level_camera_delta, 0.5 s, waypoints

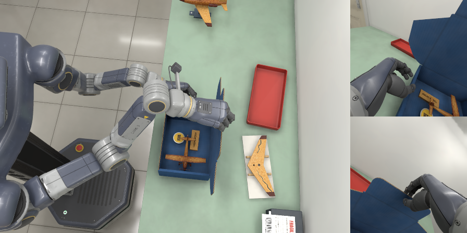R 136 865 324, 38 92 -4, 92 -38 -10, 5, tips 15 36 125, 24 56 126, 6 57 126, -10 40 66, -21 39 60. L 54 1114 468, 45 64 -62, -81 0 -58, 20, tips 17 -29 124, 24 -64 125, 6 -64 125, -10 -40 66, -21 -39 59. Base. Camera 1224, 0 93 36, 100 0 0

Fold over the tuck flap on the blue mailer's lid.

R481503502499500491495t502518494i498488496m500490496r500500497l500500497 L500502500500500500501t497500500i500500500m500500500r500500500l500500499 B500500500
